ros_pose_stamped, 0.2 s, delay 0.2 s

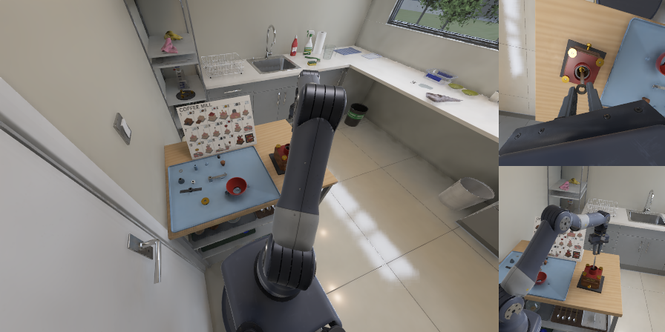R 537 -330 250, 0 0 -100, -46 89 1, 21. Base. Camera 13 123 748, 60 -24 -76, -38 -93 0
pose: {position: {x: 0.5366, y: -0.3299, z: 0.2499}, orientation: {x: 0.235, y: -0.972, z: -0.002, w: 0.002}}
gripper: {position: 0.0207}
base: {forward: 0.0000, left: 0.0000, turn_left: 0.000}

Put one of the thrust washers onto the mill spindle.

pose: {position: {x: 0.5390, y: -0.3287, z: 0.2423}, orientation: {x: 0.235, y: -0.972, z: -0.003, w: 0.002}}
gripper: {position: 0.0091}
base: {forward: 0.0000, left: 0.0001, turn_left: 0.000}
